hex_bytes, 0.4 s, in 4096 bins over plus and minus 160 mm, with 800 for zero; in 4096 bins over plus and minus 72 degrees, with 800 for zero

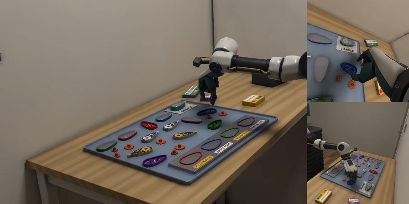R 166 487 1470, 0 100 -1, -40 1 91, 29, tips 15 16 124, 15 77 125, 6 44 74, -10 40 66, -22 39 59. Base. Camera 546, -2 31 95, 100 8 0

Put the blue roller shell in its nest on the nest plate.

80A80097F800800800B22800800800800800800800800800800800800800800800800800800
